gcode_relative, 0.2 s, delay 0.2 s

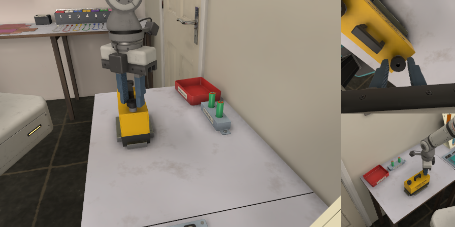R 413 164 940, 0 0 -100, 96 -26 0, 33. Base. Camera 605 -312 1182, -18 86 -49, 98 20 -1

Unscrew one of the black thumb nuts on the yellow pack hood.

G91 G1 X0.1 Y0.1 Z0.1 A0.1 B-0.1 C-23.5 S33.0
